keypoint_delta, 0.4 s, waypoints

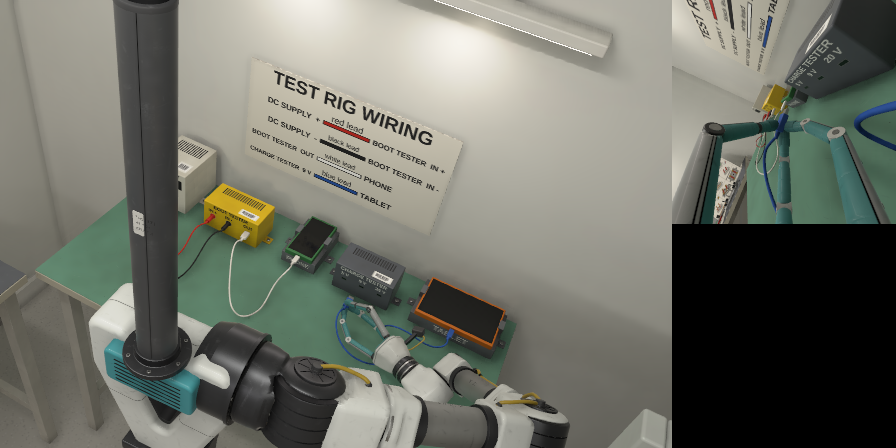R 210 1161 958, -58 10 81, 2 99 -11, 2, tips 0 -14 198, 5 1 200, -2 2 199. Base. Camera 1233, 11 68 73, 99 -16 0

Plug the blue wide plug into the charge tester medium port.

R506506511498472503498532495t500520493i468483482m529483484 B500500500
